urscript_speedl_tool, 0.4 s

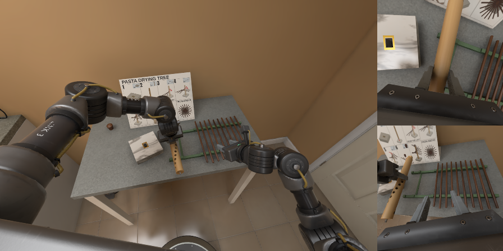R 162 558 387, -30 64 71, 92 0 39, 51. L -87 652 482, -2 94 34, 96 -7 26, 35. Base. Head 8 48. Camera 745, 0 74 67, 100 0 0

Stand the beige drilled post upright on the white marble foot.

speedl(in_tool([0.000, 0.000, 0.000, 0.00, 0.00, 0.00]), a=5) # right
rq_move(137) # right
speedl(in_tool([0.051, -0.070, -0.086, -0.26, -0.27, -0.59]), a=5) # left
rq_move(197) # left
set_base([0.000, 0.000, 0.000])
set_head([0.00, 0.00])
